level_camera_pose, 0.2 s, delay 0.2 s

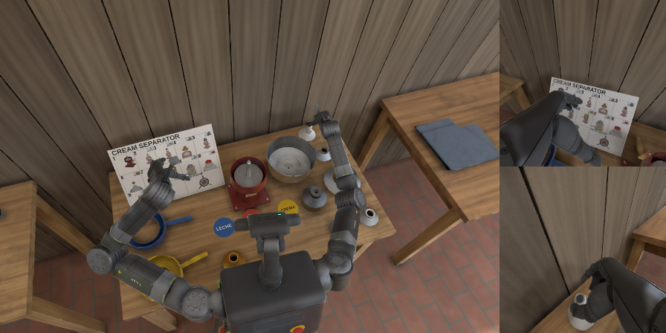R 317 1184 1028, -48 76 44, 67 0 74, 31, tips 15 15 125, 15 78 126, 6 44 74, -10 40 66, -21 39 60. L -249 960 601, 38 77 51, 80 0 -60, 96, tips 15 12 123, 21 -106 124, 4 -106 125, -13 -107 122, -28 -104 102. Base. Camera 2040, 1 84 54, 100 -1 0
R579796507452576544567500574031t500500500i500500500m500500500r500500500l500500500 L438740400538577551580500440096t500500500i500500500m500500500r500500500l500500500 B500500500

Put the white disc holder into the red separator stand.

R579806508451575544567500574020t500508500i500492500m499500500
